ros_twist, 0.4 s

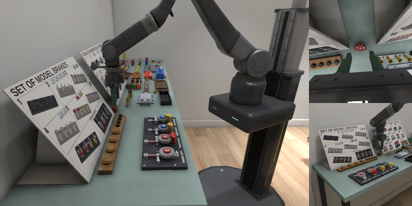R 609 -250 67, 0 0 -100, -49 -87 0, 45. Base. Camera 825 612 405, -40 -83 -38, -90 43 0

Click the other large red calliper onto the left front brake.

twist: {linear: {x: 0.001, y: 0.001, z: -0.037}, angular: {x: 0.00, y: 0.00, z: 0.00}}
gripper: {position: 0.045}
cmd_vel: {linear: {x: 0.000, y: 0.000}, angular: {z: 0.000}}
